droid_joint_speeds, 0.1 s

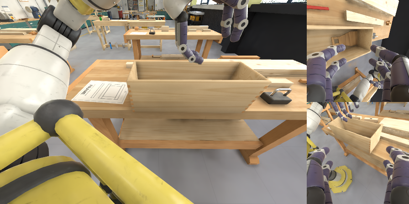R joints 69 53 -13 118 -63 91 -86, 540 -278 256, 21 81 -55, 93 -34 -15, 202, tips 29 -117 235, 29 116 235, -29 116 235, -29 -116 235. L joints 116 42 -69 109 -71 79 18, 620 88 278, 34 -55 -77, 40 -66 64, 90, tips 29 57 235, 29 -58 235, -29 -58 235, -29 58 235. Torso joints 376. Camera 156 44 383, 61 39 -69, 54 -84 0

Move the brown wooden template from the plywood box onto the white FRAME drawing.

[-0.03, 0.01, 0.00, 0.01, -0.01, -0.01, -0.01, 0.00, 0.000, 0.000, 0.000, 0.000, 0.000, 0.000, 0.000, 0.000, 0.000, 0.000, 0.000, 0.000, -0.23, 0.15, -0.12, 0.29, -0.21, -0.24, 0.03, 0.55, 0.000, 0.000, 0.000, 0.000, 0.000, 0.000, 0.000, 0.000, 0.000, 0.000, 0.000, 0.000, 0.011]
